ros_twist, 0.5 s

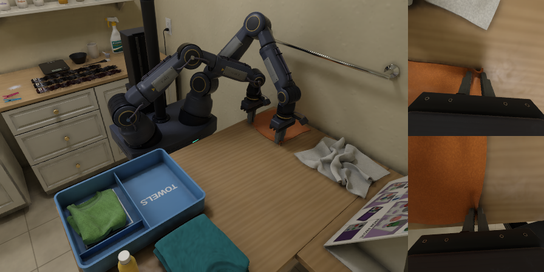R 254 340 16, 0 1 -100, -1 -100 -1, 6. L 438 331 16, 0 0 -100, -1 -100 0, 19. Base. Camera 966 -480 733, -64 48 -61, 60 80 0

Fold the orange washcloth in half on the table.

right_twist: {linear: {x: 0.000, y: 0.000, z: 0.000}, angular: {x: 0.00, y: 0.00, z: 0.00}}
right_gripper: {position: 0.007}
left_twist: {linear: {x: -0.001, y: 0.005, z: 0.000}, angular: {x: -0.02, y: -0.01, z: 0.00}}
left_gripper: {position: 0.010}
cmd_vel: {linear: {x: 0.000, y: 0.000}, angular: {z: 0.000}}
